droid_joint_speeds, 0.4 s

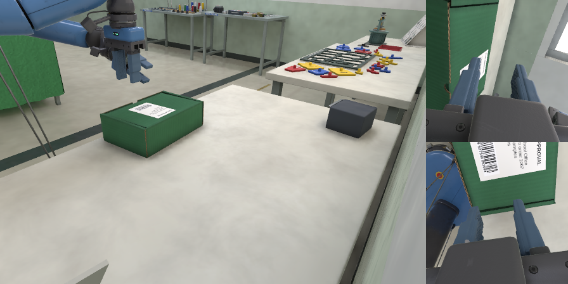R joints -27 6 103 0 -108 -21, 426 -42 186, 0 0 -100, 74 -67 0, 40. L joints 8 -17 93 75 -48 -1, 464 105 156, 70 -63 -34, 25 -23 94, 40. Torso joints 817. Base. Camera 509 -842 408, 16 87 -47, 99 -16 4

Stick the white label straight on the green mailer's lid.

done
